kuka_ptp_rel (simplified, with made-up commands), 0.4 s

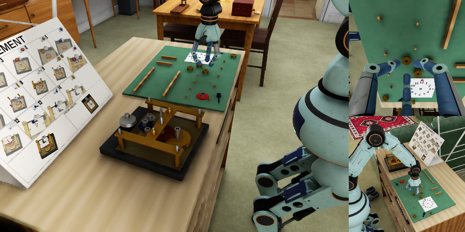R joints 17 22 114 5 36 9, 411 -128 59, 1 0 -100, 87 -50 0, 34, tips 0 -25 147, 21 13 146, -22 12 146. Torso joints 268. Base. Camera 240 786 500, 25 -75 -61, -95 -31 -1

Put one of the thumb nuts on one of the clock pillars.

PTP_REL {A1 0.23, A2 0.17, A3 -0.08, A4 0.37, A5 0.02, A6 -0.47}
GRIP(33.7)
